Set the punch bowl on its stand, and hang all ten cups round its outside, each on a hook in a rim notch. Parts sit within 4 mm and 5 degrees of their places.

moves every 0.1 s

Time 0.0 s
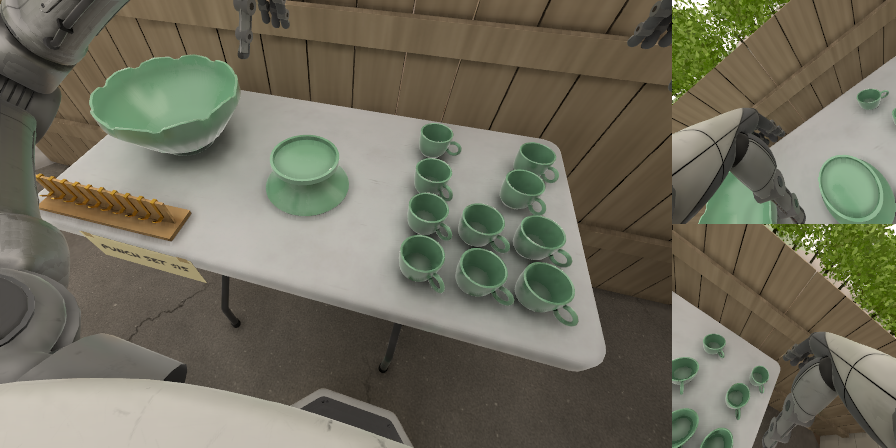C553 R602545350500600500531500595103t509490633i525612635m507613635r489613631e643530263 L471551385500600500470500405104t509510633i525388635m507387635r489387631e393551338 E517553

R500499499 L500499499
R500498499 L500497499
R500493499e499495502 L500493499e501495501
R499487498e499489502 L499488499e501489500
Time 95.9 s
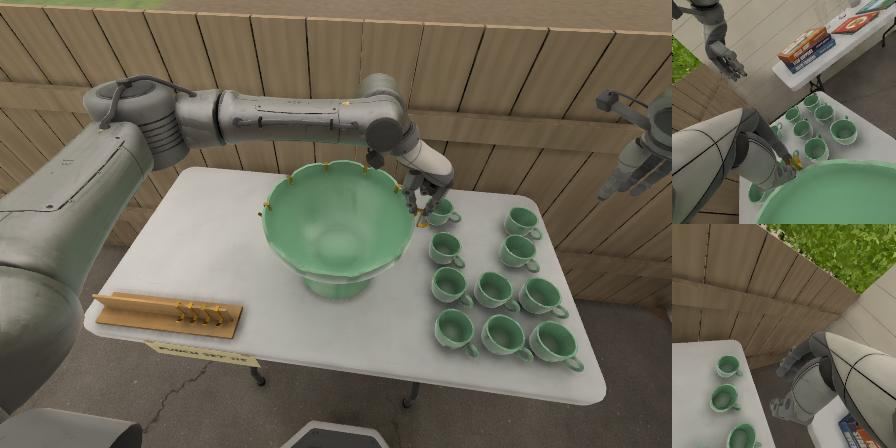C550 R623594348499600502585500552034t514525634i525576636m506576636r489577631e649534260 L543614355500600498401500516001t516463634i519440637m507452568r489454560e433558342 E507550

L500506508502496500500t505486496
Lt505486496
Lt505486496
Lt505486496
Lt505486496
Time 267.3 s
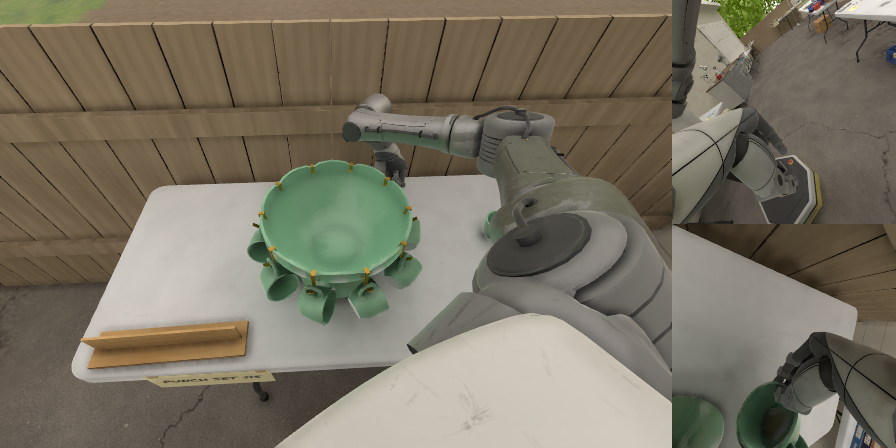C550 R537654401498568426564558551000t517540634i525556634m507556635r489547560e576578357 L374593271500600500473500596021t514475634i516424635m507453580r489457571e356518216 E462550

Ri500501500m500501500
hold
Rt500500499i500502500m500501500
Rt500499500m500501500
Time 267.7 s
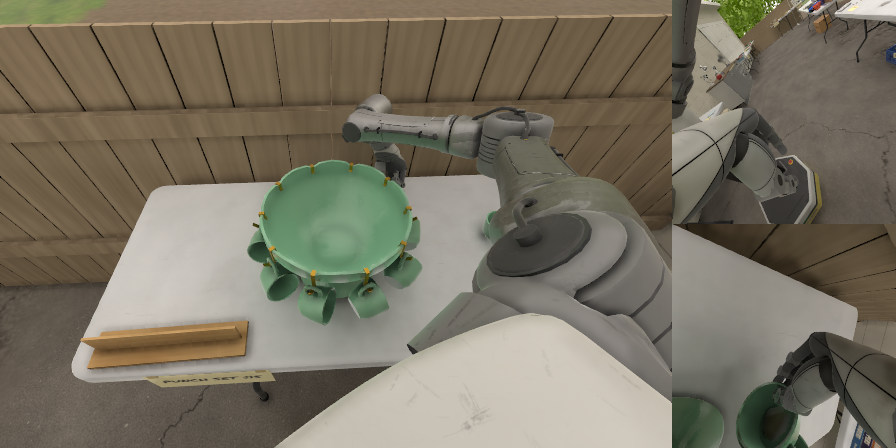C550 R537654401498568426564558551002t517539634i525557634m507558636r489547560e576578357 L375593271500600500473500596021t514475634i516424635m507453580r489457571e356518216 E462550

Rt499495500i500506500m500506499
Rt499491500i500510500m500512499r500498505
R499498500t498489501i500513501m500514500r500497507
R499497502i501511501m500511500r500497507
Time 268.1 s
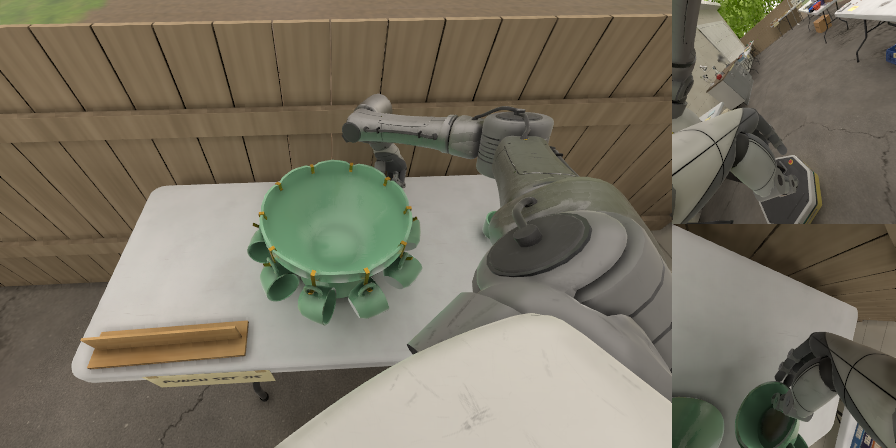C550 R536654401498568426564558551021t515531634i525567635m507569635r489545565e575578357 L374593271500600500473500596021t514475634i516424635m507453580r489457571e356518216 E462550

R498494505r500499506
R496491510t500499500m500502500
R496489514
R497488517501500501500r500500501
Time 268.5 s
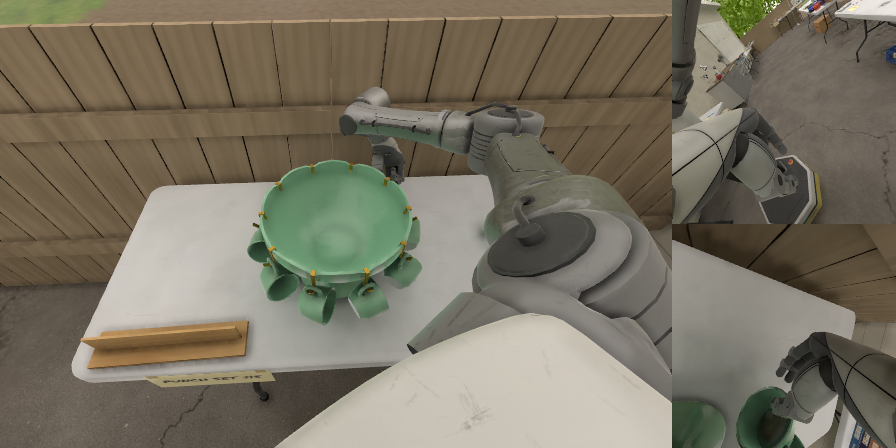C550 R535652405497567426564558551031t515527634i526574635m507574635r489544570e571577359 L374593271500600500473500596021t514475634i516424635m507453580r489457571e356518216 E462550

R503489519503500504500
R513490521505500508500
R528494519507501512500
R542499515510501517500
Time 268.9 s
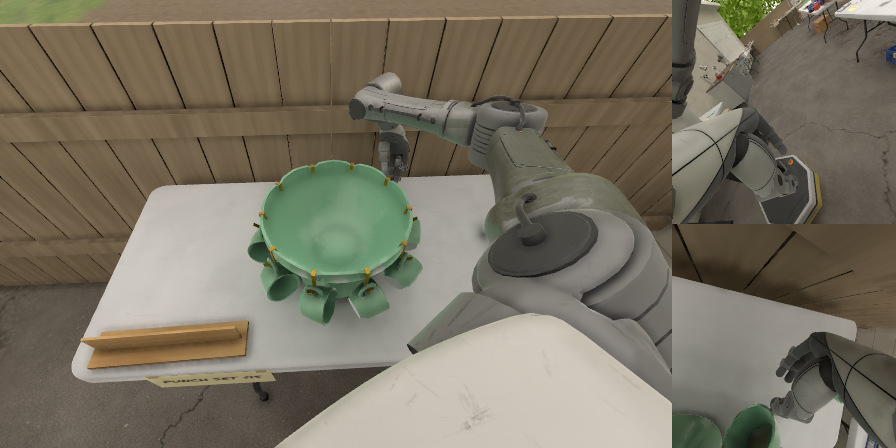C550 R541648415490571430557561554031t515527634i526574635m507574635r489544571e574575359 L375593271500600500473500596021t514475634i516424635m507453580r489457571e356518215 E462550

R553503511513501521500
R560506505514501522500e559487471
R563508499515502522500e558485466
R563508495516503521500e553486464
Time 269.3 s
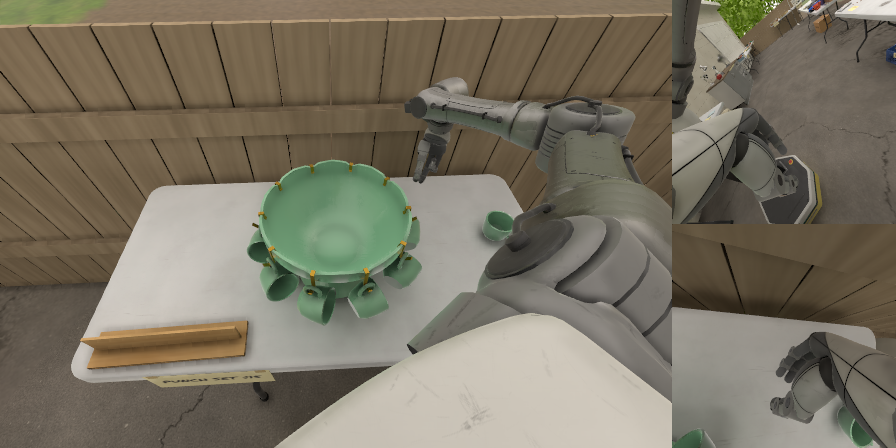C550 R564651419466576445538565566031t515527634i526574635m507574635r489544571e598569347 L374592271500600500473500596021t514475634i516424635m507453580r489457571e355518216 E462550

R562508491517504520500e547487463
R561508487517504519500
R559507482518505518500
R558507478519507516500
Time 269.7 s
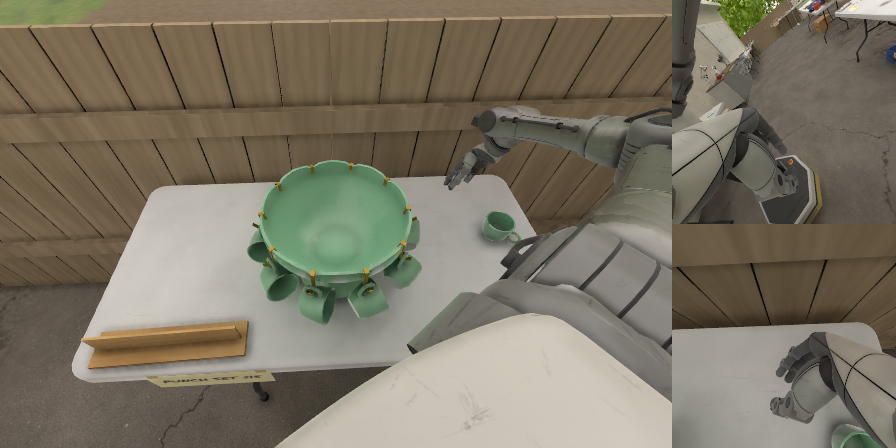C550 R588655415442574467525555580031t515527634i526574635m507574635r489544571e617565330 L374593271500600500473500596021t514475634i516424635m507453580r489457571e355518216 E462550

R556507473520508515500
R554507469521508515500
R550506468521509513500
R544505469519509511500
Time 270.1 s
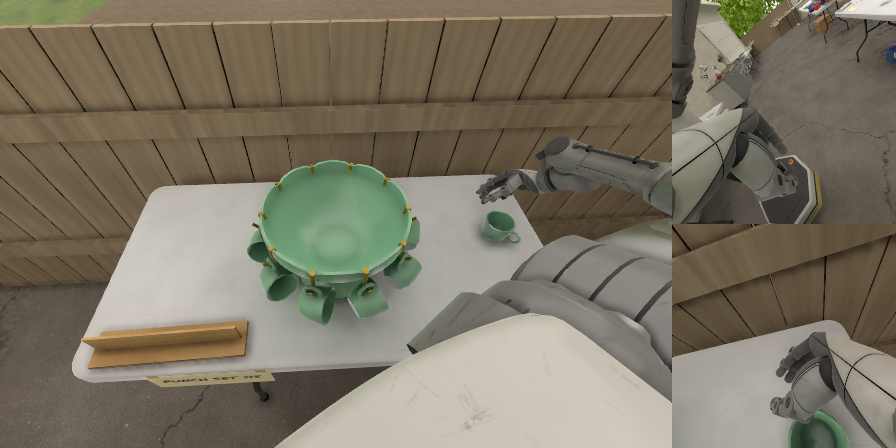C550 R611658405426567497526533591031t515527634i526574635m507574635r489544571e629572308 L374593271500600500473500596021t514475634i516424635m507453580r489457571e355518216 E462550

R533504474515507509500
R521504481510505506500
R510502488505503504500
hold
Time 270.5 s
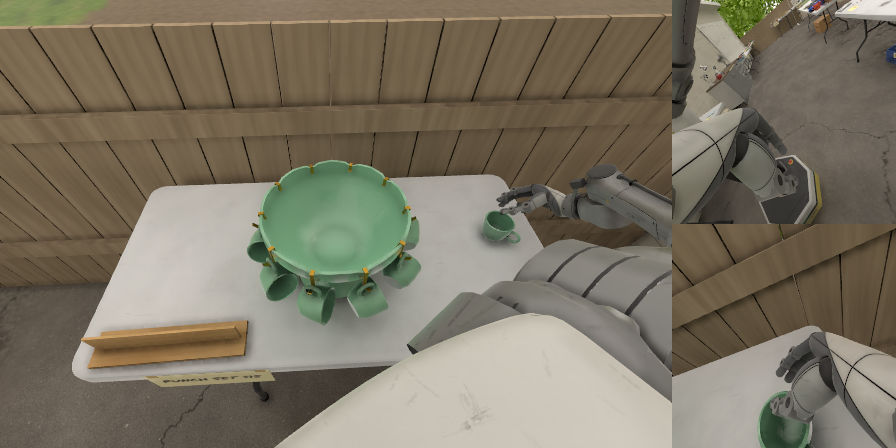C550 R621659398421559513531521593031t515527634i526574635m507574635r489544571e631584293 L374593271500600500473500596021t514475634i516424635m507453580r489457571e355518217 E462550

R500499498
hold
hold
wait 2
R499499500
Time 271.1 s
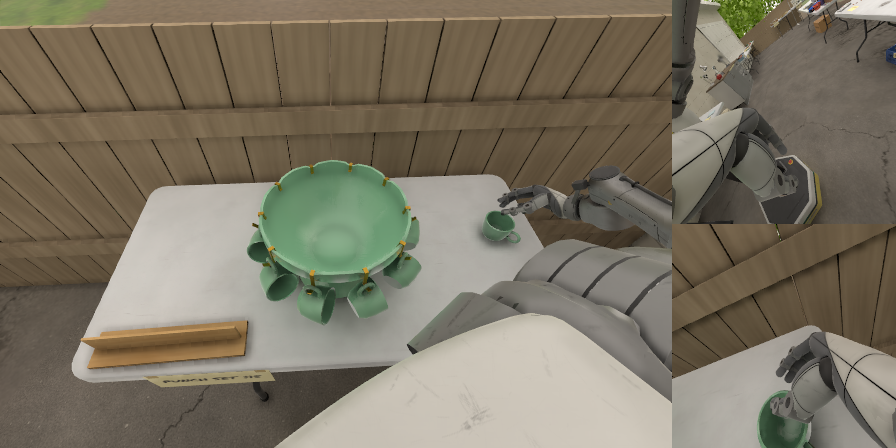C550 R621659397420559513531521593031t515527634i526574635m507574635r489544571e631584293 L374593271500600500473500596021t514475634i516424635m507453580r489457571e355518216 E462550

hold
hold
hold
R500501498t501504500i500497500m500497500
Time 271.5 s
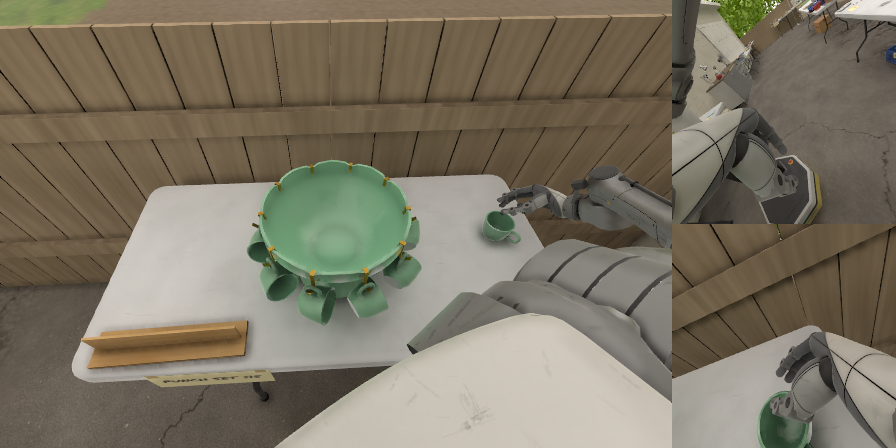C550 R621659398420559513531521593030t515527634i526574635m507574635r489544571e631584293 L374593271500600500473500596021t514475634i516424635m507453580r489457571e355518216 E462550

R500504498t501505500i500496500m500495500
R500509498501500499500t501505500i500496500m500495500
R501512498t501504500i500496500m500495500
R501513499t501504500i500496500m500495500
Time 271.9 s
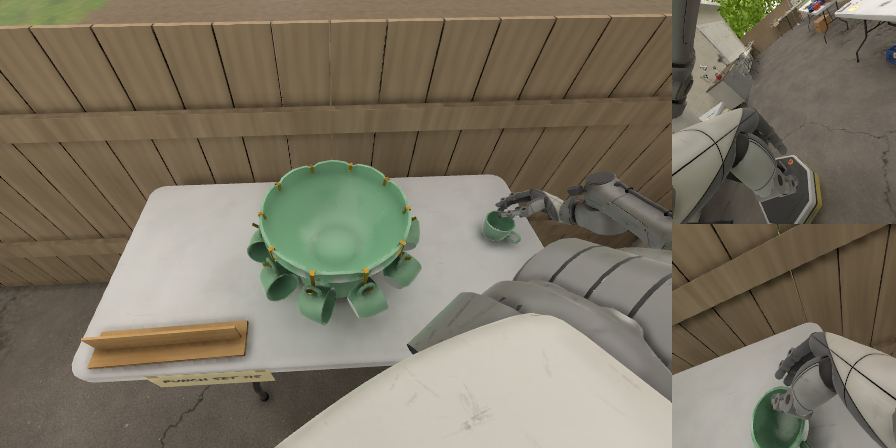C550 R621664397420559514531520593019t516533634i526568635m507568635r489544571e629587294 L374593271500600500473500596021t514475634i516424635m507453580r489457571e355518216 E462550

R500512499t501504500i500495500m500495500
R500509499t501504500i500495500m500495500
R500506498t501504500i500495500m500495500
Rt501504500i500495500m500495500
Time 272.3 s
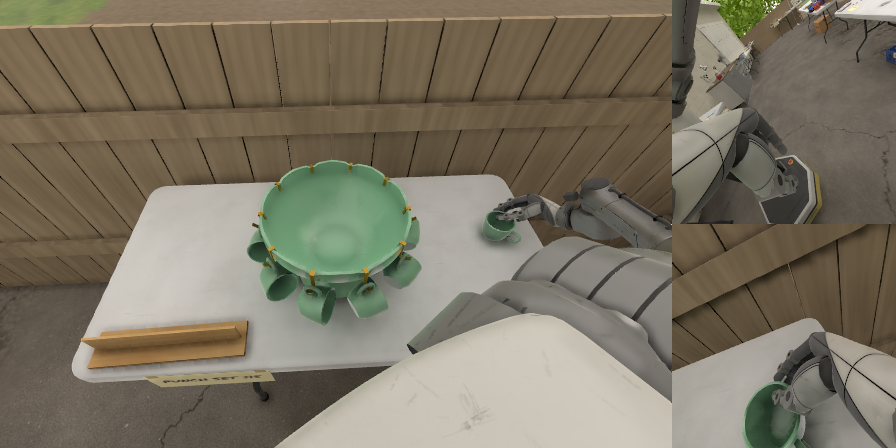C550 R621668397420559514531520593008t516538634i526562635m507562635r489544571e627591295 L374593271500600500473500596021t514475634i516424635m507453580r489457571e355518216 E462550

Rt501504500i500495500m500495500
Rt501504500i500495500m500494500
Rt500499500i500495500m500499500
Rt500504498i499499499m499497498
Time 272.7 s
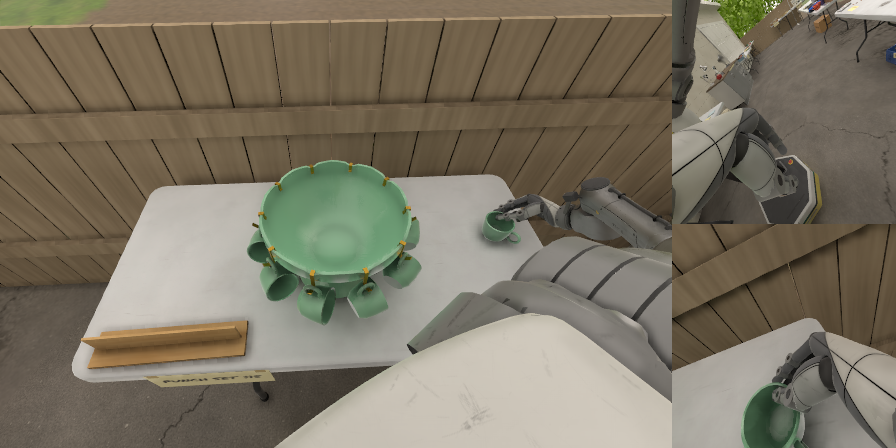C550 R621668397421559514531520593003t517539635i526557636m507559636r489544571e627591295 L374593271500600500473500596021t514475634i516424635m507453580r489457571e355518216 E462550

Rt501512496i498497498m499495496r500500498
Rt502519493i498495496m499492495r500500497
Rt502518494i499494497m499491496r500500497
Rt501516494r500500497
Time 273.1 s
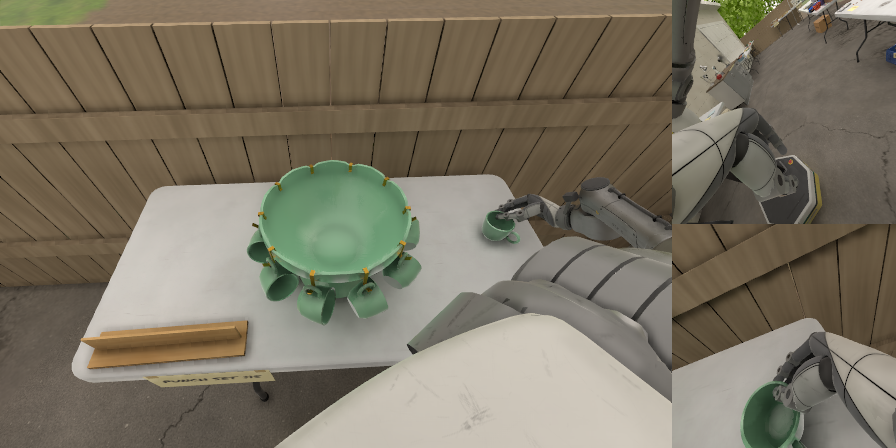C550 R621668397421559514531520593000t517542633i525557634m506559635r489544568e627591295 L374593271500600500473500596021t514475634i516424635m507453580r489457571e355518216 E462550

Rt501515495i499493498r500500497
Rt501515494m500490495r500500497
Rt501515494r500501497
Rt501516494m500491495r500501497
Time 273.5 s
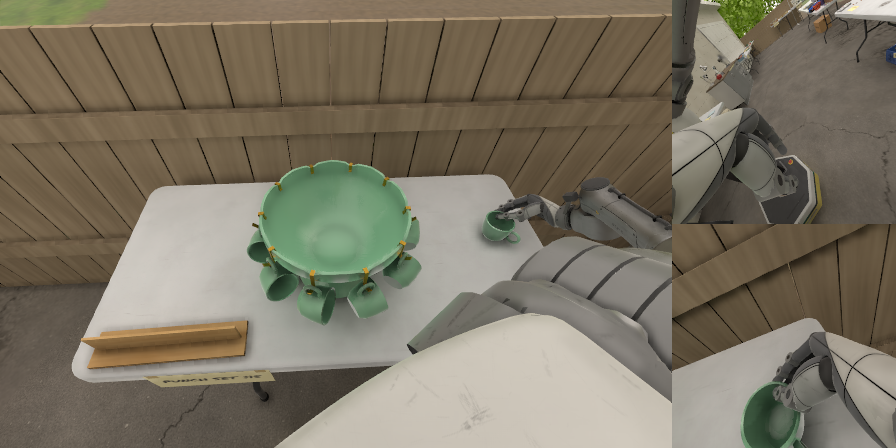C550 R621668397421559514531520593000t517542634i526556635m507558635r489544564e627591295 L374593271500600500473500596021t514475634i516424635m507453580r489457571e355518216 E462550

Rt501516494r500501497
R501498499t501516494r500501497
Rt501516494
R500498499t501516494r500501499
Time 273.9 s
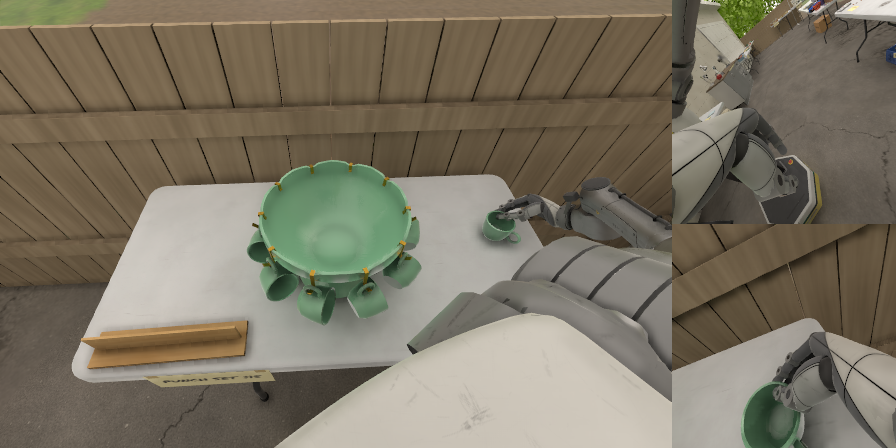C550 R622668397421559514531520593000t517542634i526556635m507559635r489545561e627592295 L374593271500600500473500596021t514475634i516424635m507453580r489457571e355518216 E462550

Rt500516494r500501499
R500496498t500515494
R500492498t500515494
R500485499t500516494e507487499
R500478499t500516494e510480498
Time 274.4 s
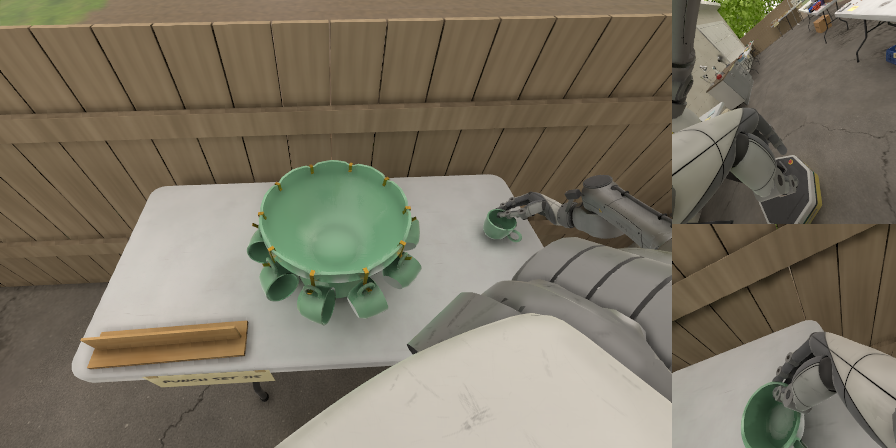C550 R622665397421559514531520593000t517542633i526556634m507558635r489546560e629589294 L374593271500600500473500596021t514475634i516424635m507453580r489457571e355518216 E462550

R499470499t500516494
R498465499t500516494
R494466502498498499500t500516494
R487469508496495497500t500516494
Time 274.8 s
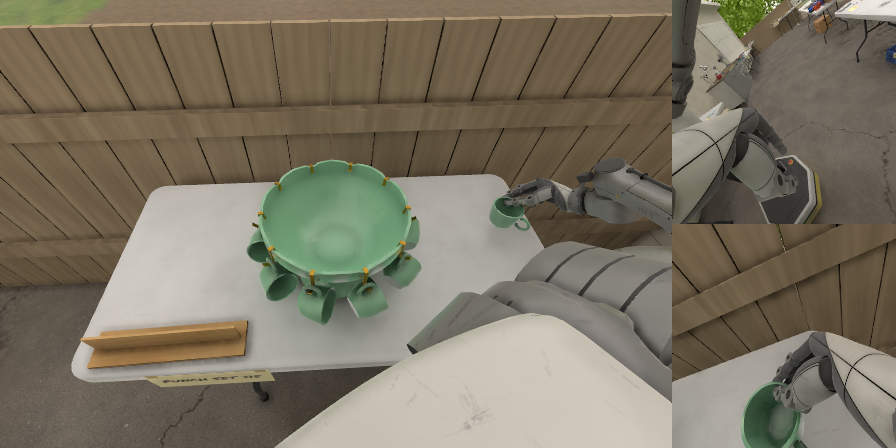C550 R620652398421560513531521593000t517542633i526556634m507558635r489546560e634577292 L374592271500600500473500596021t514475634i516424635m507453580r489457571e355518216 E462550

R476477516494492495500t500516494
R465485523492489492500t500516494e491467544
R456491527490487489500t500516494e483467554
R451495528489486487500t500516494
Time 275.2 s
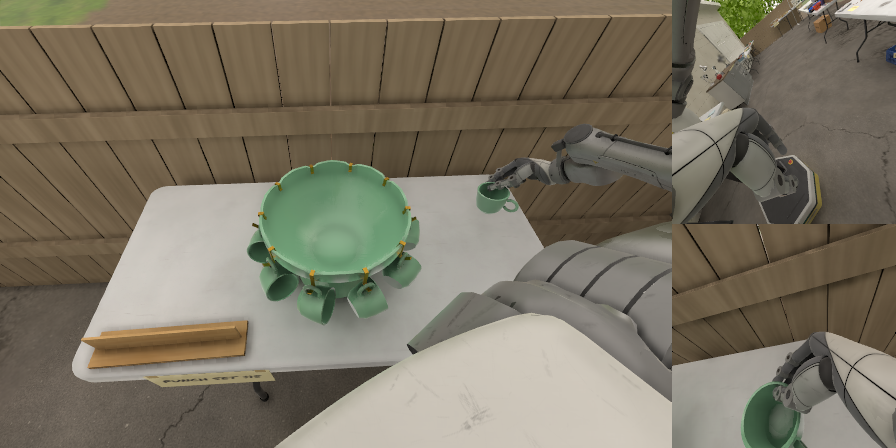C550 R609646405426567497521528594000t517542633i526556634m507558635r489546560e631563309 L374593271500600500473500596021t514475634i516424635m507453580r489457571e355518217 E462550

R448498527489486486500t500516494
R447498525489486485500t500516494
R446498522490487484500t500516494
R444499520491488483500t500515494
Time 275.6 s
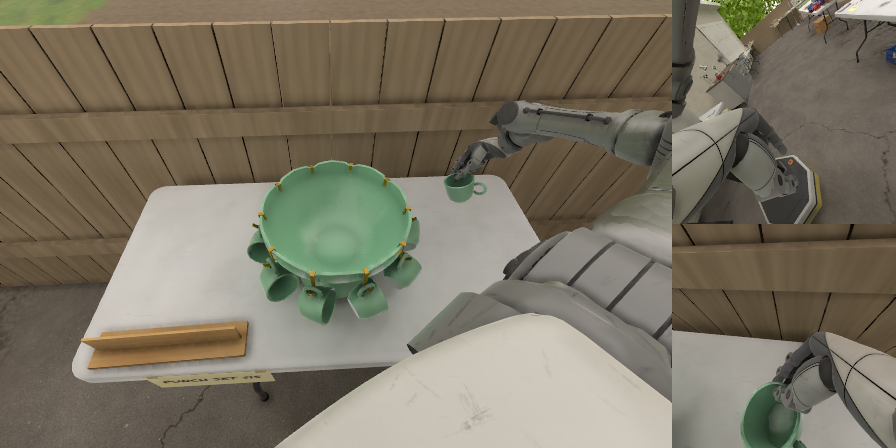C550 R585647417448579467507542590000t517542633i526556634m507558635r489546560e618560329 L374593271500600500473500596021t514475634i516424635m507453580r489457571e355518216 E462550

R442499518492488482500t500515494
R441498517493489482500t500515494
R439498515493490481500t500516494
R438498512494490480500t500515494
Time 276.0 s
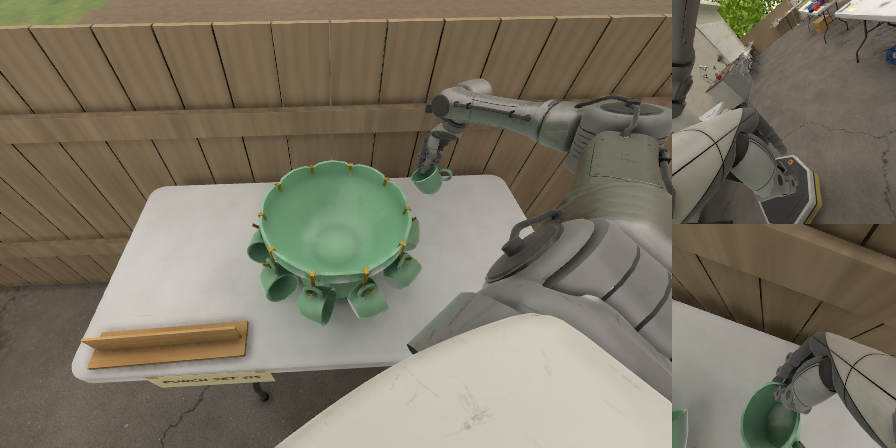C550 R561648424477584451506552585000t517542633i526556634m507558635r489546560e601568345 L374593271500600500473500596021t514475634i516424635m507453580r489457571e355518216 E462550

R436498509494490480500t500515494
R435498506495490479500t500515494
R434498503495491478500t500515494
R433498500496491477500t500515495
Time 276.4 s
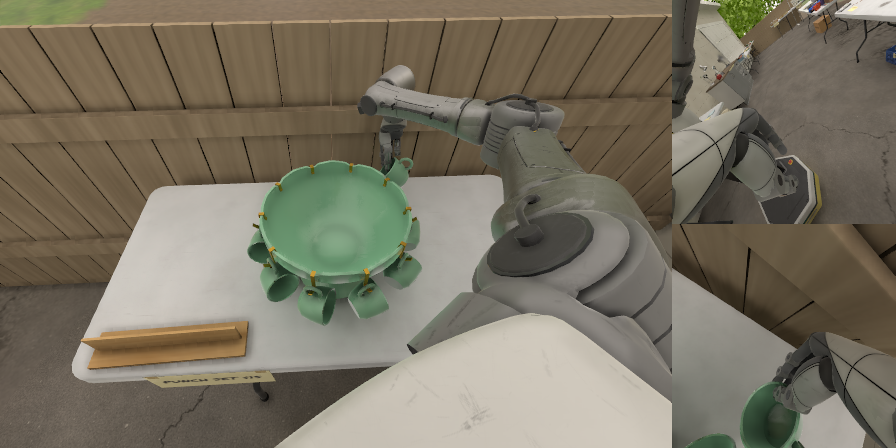C550 R536648427510581442511557582000t517542633i526556635m507558635r489546560e573574359 L374593271500600500473500596021t514475634i516424635m507453580r489457571e356518216 E462550

R437498497497491479500t500515495
R444498494497492481500t500515495
R457498493498494485500t500515494i498494497
R471498493499496490500t500515494
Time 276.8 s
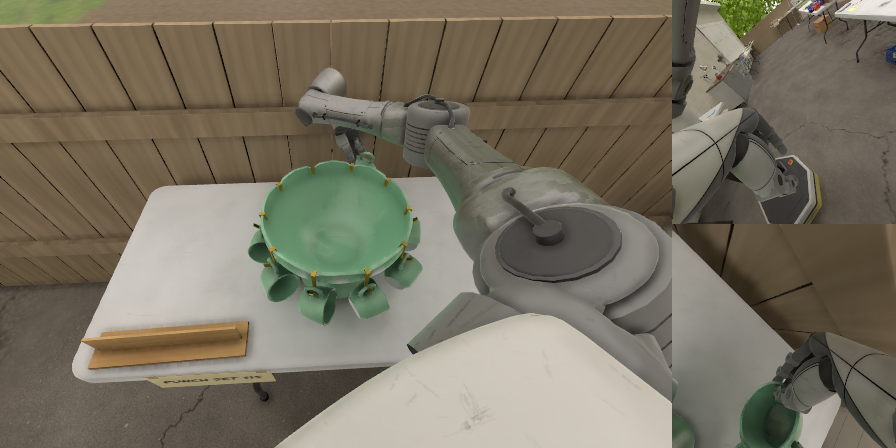C550 R515647427536573442518556581000t517542634i526556635m507558635r489546560e542577364 L375593271500600500473500596021t514475634i516424635m507453580r489457571e356518215 E462550

R485499494499498494500t500515494
Rt499515495i498493497
Rt499514495
R501500498t499514495
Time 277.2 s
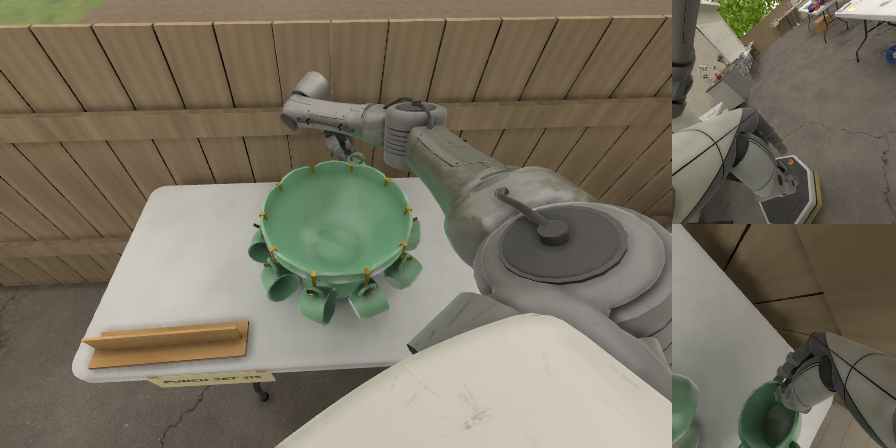C550 R510646426543569442521555581000t517542633i525557634m507558635r489546560e535577364 L375593271500600500473500596021t514475634i516424635m507453580r489457571e356518215 E462550

Rt499515495
Rt499515495
Rt499515495
Rt499514494
R501499497t499514494
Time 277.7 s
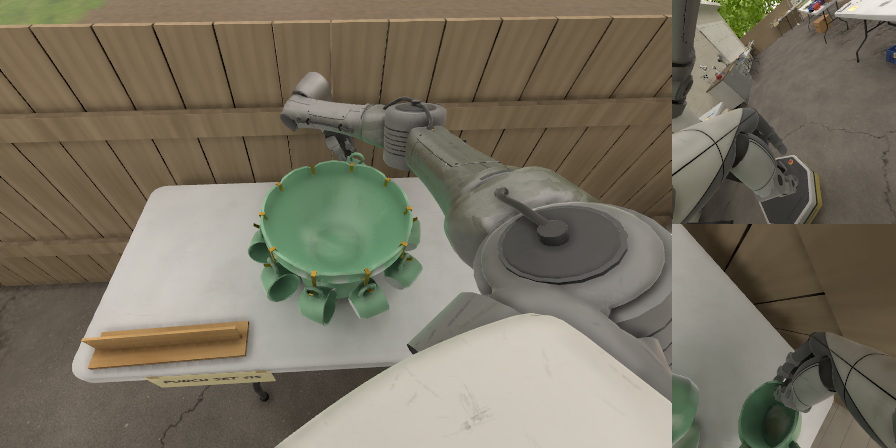C550 R510646426543569442520555581000t517542634i525557634m507558635r489546560e535578364 L375593271500600500473500596021t514475634i516424635m507453580r489457571e356518215 E462550

Rt499514494
R501499497t499514495
Rt499514495
Rt499514495
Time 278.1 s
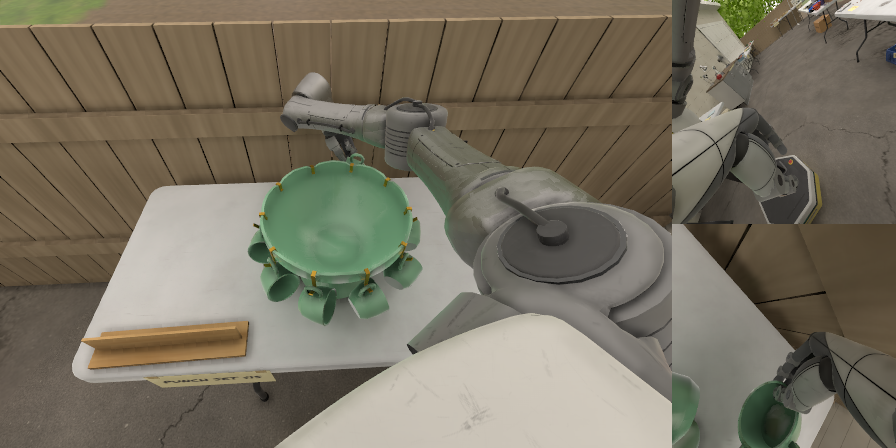C550 R510647426543569442520555581000t517542633i525557634m507558635r489546560e535578364 L375593271500600500473500596021t514475634i516424635m507453580r489457571e356518215 E462550

Rt499515495
R500499495499500500500t498515495
R499500491499501500500t498514495
R498502487498502499500t498514495
R498502485497502499500t498514495
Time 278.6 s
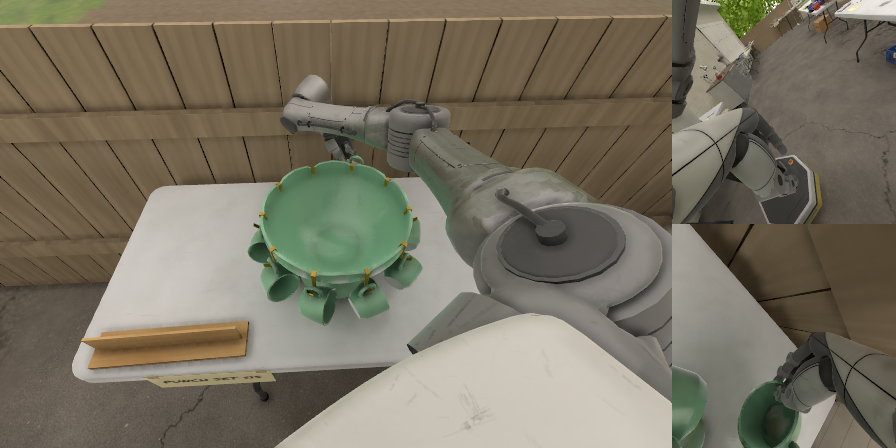C550 R509647424543569441521556580000t517542634i525557634m507558635r489546560e537579363 L375593271500600500473500596021t514475634i516424635m507453580r489457571e356518215 E462550

R497502485t498514495
R498503487499501500500t498514495
R498504489t498514495e500501500
R498504490t498514495
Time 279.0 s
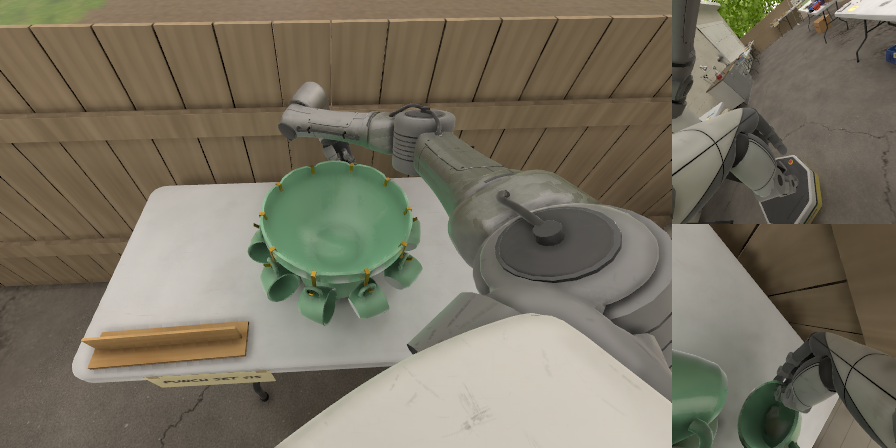C550 R508649418542567439523558578000t517542634i525557634m507558635r489546560e539580363 L375593271500600500473500596021t514475634i516424635m507453580r489457571e356518215 E462550

R499504491t498514495
R500504493t498514495
R500504495t498514495
R500505496t498514495
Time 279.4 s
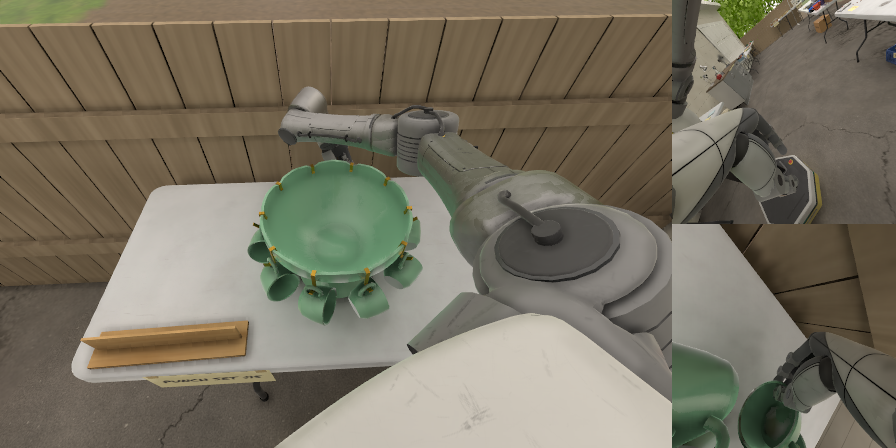C550 R507652415542567438523558578000t517542634i525557634m507558635r489546560e541581363 L375592271500600500473500596021t514475634i516424635m507453580r489457571e356517215 E462550

R501504497t498514495
R501502498t497514495
Rt497514495
R500499498t497514495
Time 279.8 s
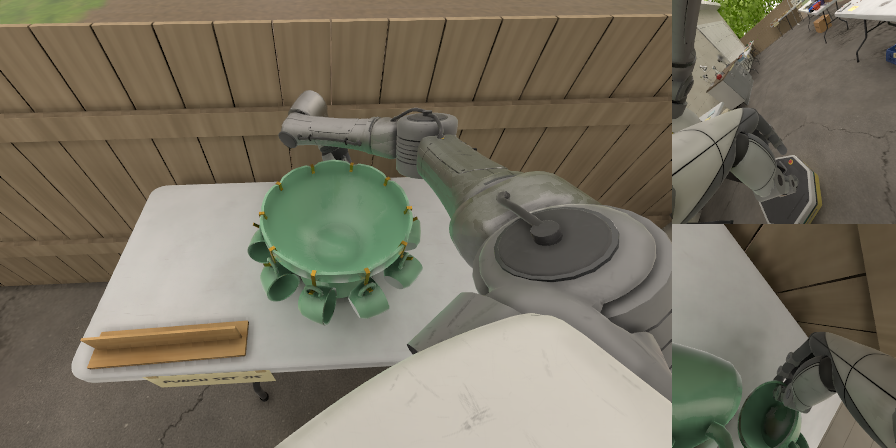C550 R507653415542567438523558578000t517542634i525557634m507558635r489546560e541582363 L375592271500600500473500596021t514475634i516424635m507453580r489457571e356517215 E462550

Rt497514495
Rt497514495
Rt497514495
Rt497514495
Rt497514495
R500498499t497514495
Rt497514495
R501498499t497514495
Rt497514495
Rt497514495
R500499499t498507498i499497499m499496498
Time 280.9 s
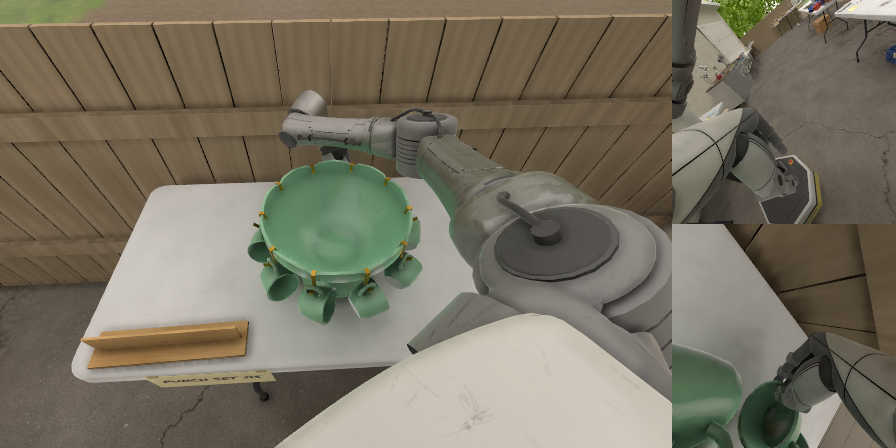C550 R507653415542567438523558578000t517542634i525557634m507558635r489546560e541582363 L375593271500600500473500596021t514475634i516424635m507453580r489457571e356517215 E462550

R500500499t500501500i500499500m500499500
Rt500499500i500501500m500501500
hold
Rt500500499i500501500m500501500
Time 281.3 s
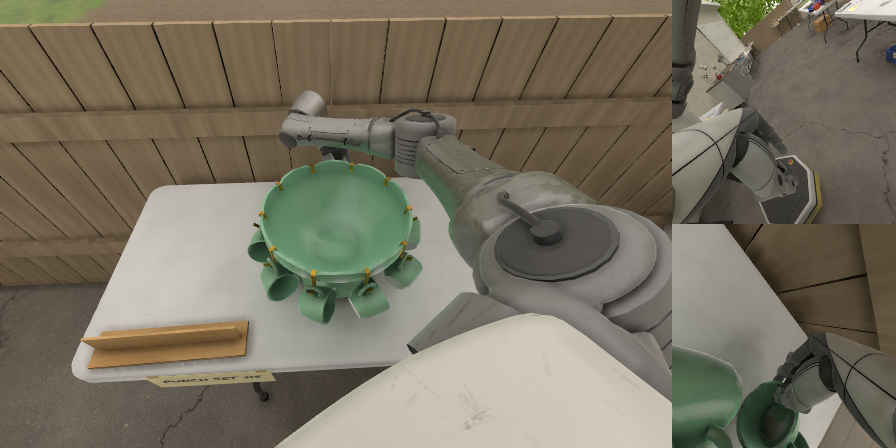C550 R507654415542567438523558578002t517540634i525558635m507559635r489546560e540582363 L375593271500600500473500596021t514475634i516424635m507453580r489457571e356517215 E462550

Rt500499500i500501500m500502500
Rt499495500i500506500m500505500r500500501
Rt498491500i500510500m500510500r500498505
R500498499t498489500i500513501m500512500r500497507
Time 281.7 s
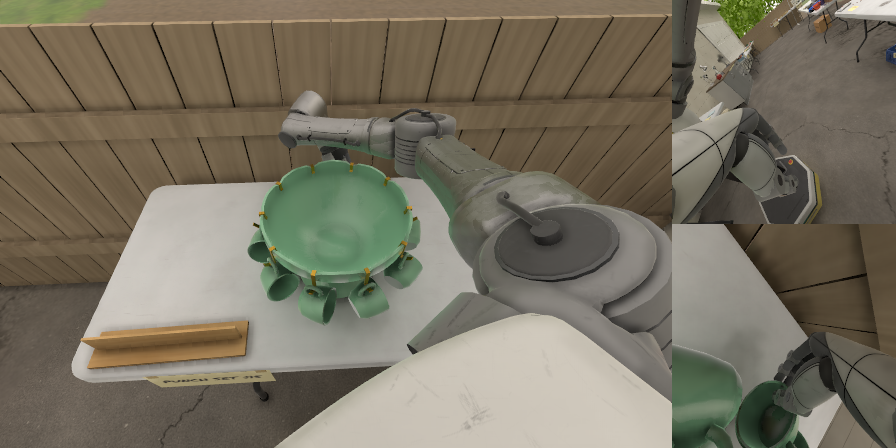C550 R507653415542567438523558578012t516536634i525564635m507565635r489546561e540582363 L375593271500600500473500596021t514475634i516424635m507453580r489457571e356517216 E462550

R499497499t498489500i501512501m500512500r500497507
R496495501t499493500r500499506
R492493505r500500504
R489490507
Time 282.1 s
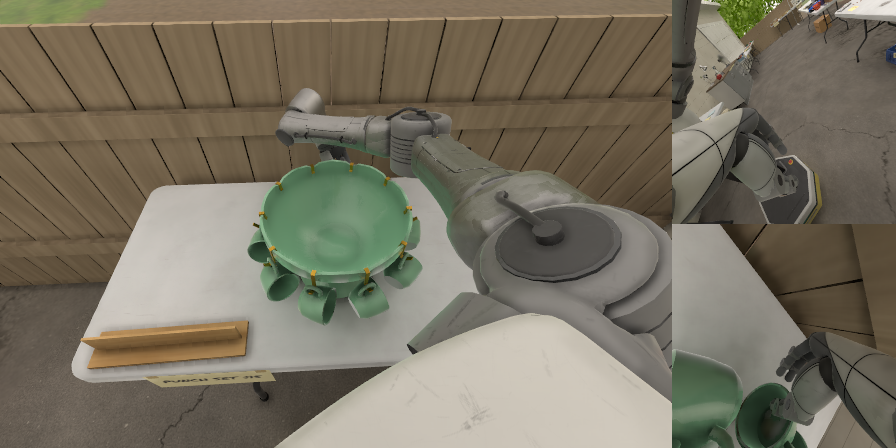C550 R505652416542567438523558578034t514525634i526576636m507576635r489543570e537581363 L375592271500600500473500596021t514475634i516424635m507453580r489457571e356517216 E462550

R486487509501500500500r500500501
R487484509502499502500r500500501
R491478509504497505500
R497472507507494508500
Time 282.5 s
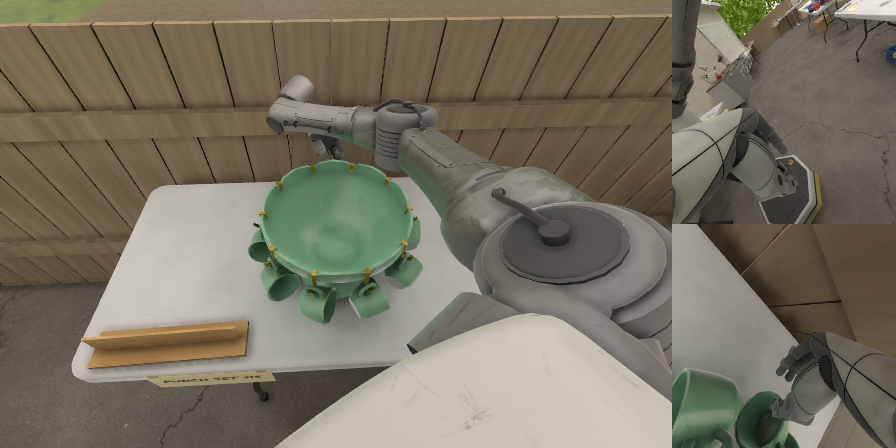C550 R500645421541570441520557580035t514525634i526576636m507576635r489543571e533577364 L375593271500600500473500596021t514475634i516424635m507453580r489457571e357517215 E462550

R504466503509492512500
R510461498511491515500
R514456493512490517500e568481498
R516453487513489517500
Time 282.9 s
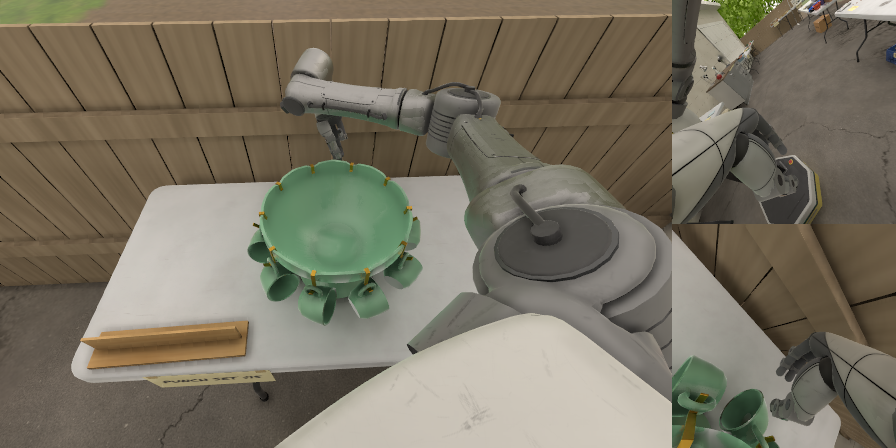C550 R502630422532585459497544590035t514525634i526576636m507576635r489543571e558571364 L375592271500600500473500596021t514475634i516424635m507453580r489457571e356517215 E462550

R517451483513490516500
R517449479514490516500
R517448476514490516500
R516450475513490515500
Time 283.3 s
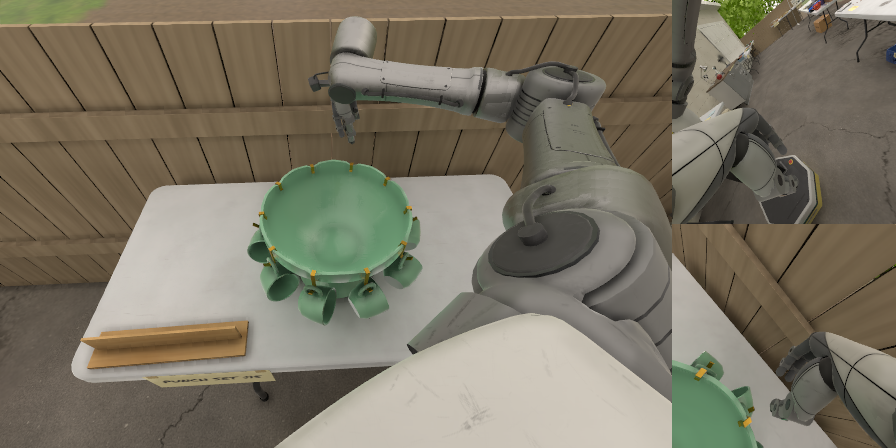C550 R508609415515597484475520595035t514525634i526576636m507576635r489543571e587559356 L375592271500600500473500596021t514475634i516424635m507453580r489457571e356518216 E462550

R515454477512491513500
R511463481509493510500e535466477
R507475486506496507500
R504487492503498504500
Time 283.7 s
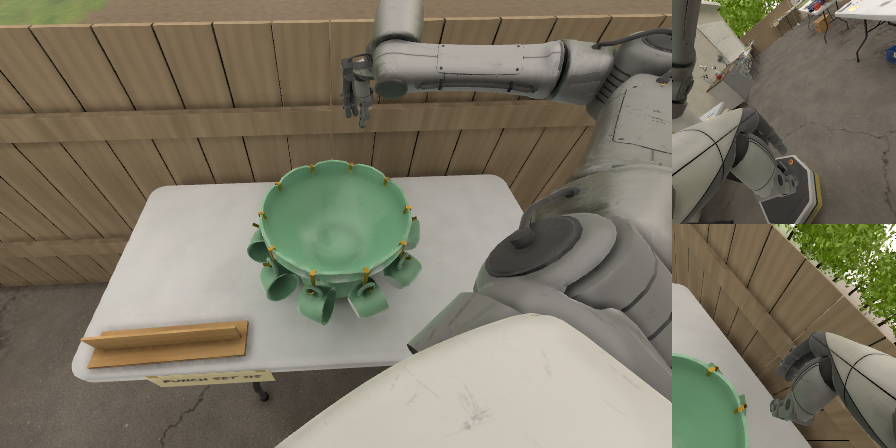C550 R512594408501600500464501593035t514525634i526576636m507576635r489543571e603545346 L374592271500600500473500596021t514475634i516424635m507453580r489457571e355518216 E462550

R501495497
R500498499
hold
hold
